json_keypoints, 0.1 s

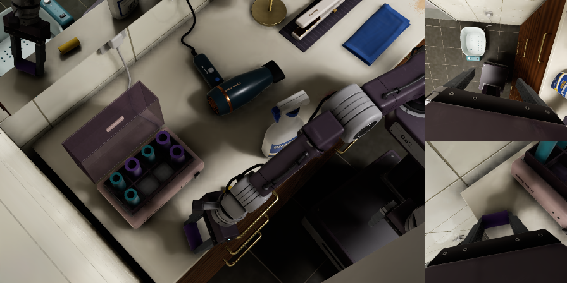R 689 -241 21, 48 -13 -87, -26 -96 0, 60. L 383 46 214, 0 0 -100, 0 -100 0, 110. Camera 803 -13 1232, -22 -31 -92, -82 58 0
{"right": {"points": [631.3, -225.4, 125.1, 699.2, -202.4, 20.9, 678.2, -279.5, 20.8]}, "left": {"points": [383.3, 45.9, 333.8, 383.1, -18.9, 213.7, 383.0, 111.1, 213.9]}}

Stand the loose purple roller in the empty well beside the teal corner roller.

{"right": {"points": [630.0, -224.9, 127.2, 698.1, -203.9, 23.5, 678.9, -277.3, 23.7]}, "left": {"points": [383.0, 45.9, 333.9, 382.9, -19.0, 213.8, 382.8, 111.0, 213.9]}}
